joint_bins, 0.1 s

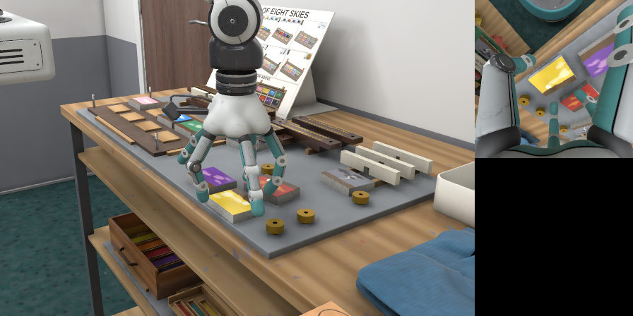R joints 40 35 125 0 21 -39, 377 -263 54, 0 0 -100, 100 -2 0, 88, tips 0 -58 147, 113 -36 129, 28 39 147, -29 40 147, -113 -37 129. Torso joints 776. Base. Camera -13 -855 369, 51 78 -36, 83 -55 0

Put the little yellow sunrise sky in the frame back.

128 128 128 128 128 128 127 128 130 128 128 128 128 127 126 128 130 126 128 128 128 128 128 128 128 128
